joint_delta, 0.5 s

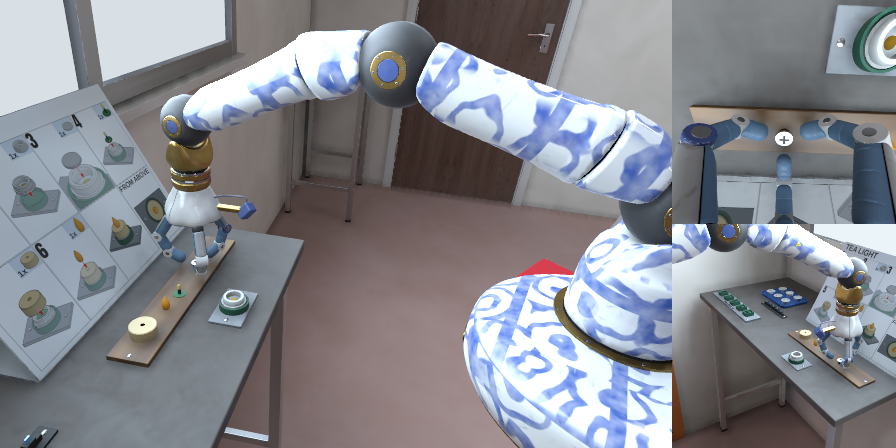R joints -7 68 2 50 -2 62 -73, 683 86 17, 0 -1 -100, 14 99 0, 39, tips 0 -27 132, 24 13 133, -24 14 133. Torso joints 517. Camera 172 584 487, 40 -78 -48, -87 -49 8

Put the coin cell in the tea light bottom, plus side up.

R500508500499499492500494t500505501i496498500m505497500
